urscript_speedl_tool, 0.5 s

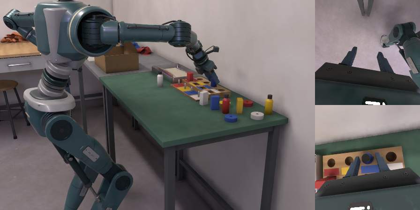R 269 467 1644, 50 82 27, 47 1 -88, 46. L -498 603 1838, 9 100 2, 26 -1 -97, 60. Base. Camera 1305, 0 34 94, 100 1 0

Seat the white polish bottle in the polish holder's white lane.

speedl(in_tool([-0.025, -0.066, -0.128, 0.11, -0.01, -0.15]), a=5) # right
rq_move(142) # right
speedl(in_tool([0.000, 0.000, 0.000, 0.00, 0.00, 0.00]), a=5) # left
rq_move(115) # left
set_base([0.000, 0.000, 0.000])
